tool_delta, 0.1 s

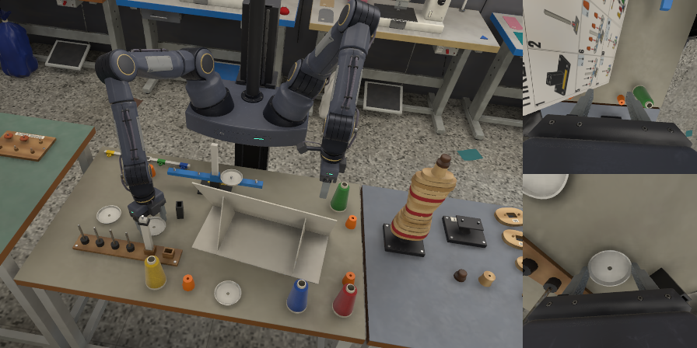R -293 1083 839, 11 99 -9, 62 0 78, 77. L 244 862 838, 0 100 0, 15 0 99, 60. Base. Camera 1099, 4 70 71, 100 -6 0

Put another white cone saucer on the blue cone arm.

R499501494500500500494 L500500500 B500500500
